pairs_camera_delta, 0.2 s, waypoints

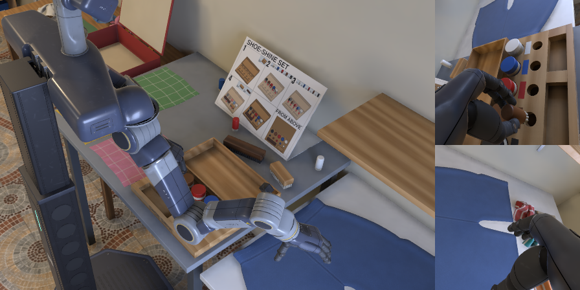R 212 279 1304, -4 74 67, 98 -10 16, 96, tips 15 -12 123, 21 106 124, 4 106 125, -13 107 122, -28 104 102. L -152 98 1637, -5 74 67, -96 -22 17, 18, tips 15 -29 124, 24 -62 125, 6 -64 125, -10 -43 56, -22 -42 51. Base. Camera 1290, 4 -74 -67

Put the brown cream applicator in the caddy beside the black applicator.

R: position x=+0 y=+0 z=+0 | L: position x=-1 y=+12 z=+11 rotation rx=-0.1 ry=+0.4 rz=-0.1 grip=-15 thumb thumb_x=+1 thumb_y=-11 thumb_z=-3 index index_x=-1 index_y=+5 index_z=-1 middle middle_x=+0 middle_y=+6 middle_z=-2 ring ring_x=+0 ring_y=+0 ring_z=+0 little little_x=+1 little_y=+1 little_z=+1 | base forward=+0 left=+0 turn_left=+0.0
